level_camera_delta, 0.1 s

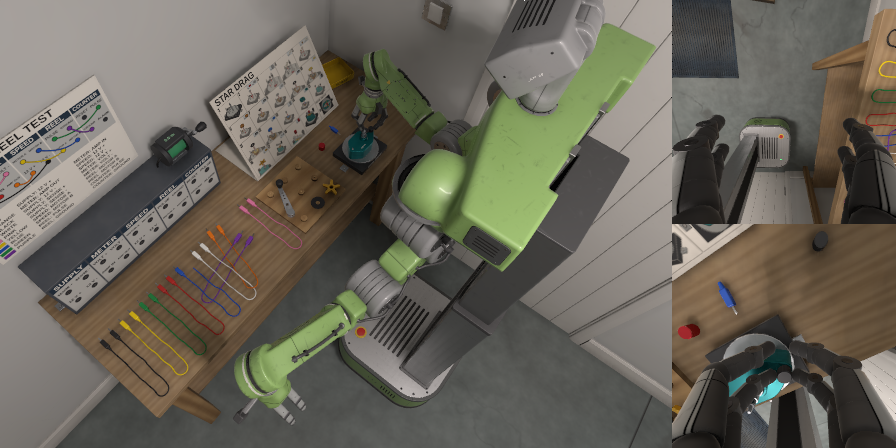R 162 1227 1024, 0 100 0, 91 0 42, 15, tips 18 -17 146, 18 14 145, -18 17 147, -18 -16 146. L -94 1119 166, 0 100 1, -79 -1 62, 126, tips 18 74 147, 18 -74 147, -18 -74 147, -18 74 147. Base. Camera 1309, 4 88 47, 100 -4 0

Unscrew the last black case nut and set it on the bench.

R507500502500543501512t500495501i500507502m500503501r500497501 L500500500 B500500500
